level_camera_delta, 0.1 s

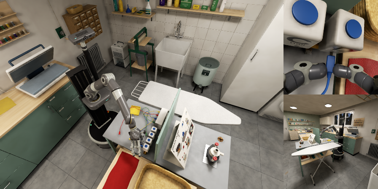R -57 1177 421, 31 80 -51, -35 -41 -85, 8, tips 0 -18 157, 30 102 174, 0 13 160, -30 94 176. Base. Camera 2134, -3 75 66, 100 4 0

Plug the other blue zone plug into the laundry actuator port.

R506501497500500500492t500513493i500505497m500477485r500500500 B500500500
